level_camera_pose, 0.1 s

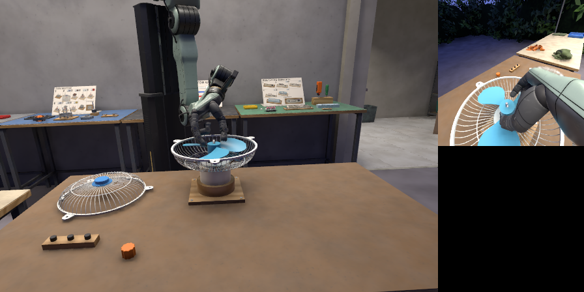R -28 210 781, 28 81 -52, -91 4 -42, 35, tips 19 19 148, 19 93 150, 8 52 89, -14 49 79. Base. Camera 390, -1 29 96, 100 4 0
R493553445528581448409504458035t500500500i500500500m500500500r500500500 B500500500

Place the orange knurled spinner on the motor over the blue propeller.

R490546443528583451411504455035t500501500r500500501
